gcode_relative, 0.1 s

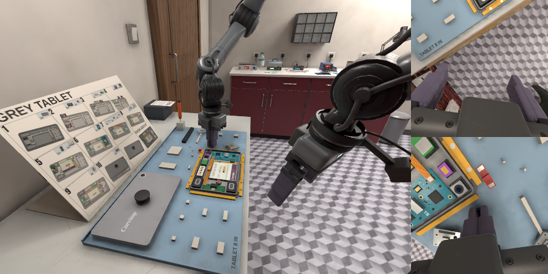R 283 -135 25, 0 0 -100, 85 -53 0, 5. L 109 214 138, 18 -21 -96, -77 -64 0, 94. Base. Camera 254 511 395, 7 -88 -47, -100 -8 -1

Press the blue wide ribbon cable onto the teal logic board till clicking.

T1 G91 G1 X0.0 Y0.0 Z0.0 A0.0 B0.0 C0.0 S4.7
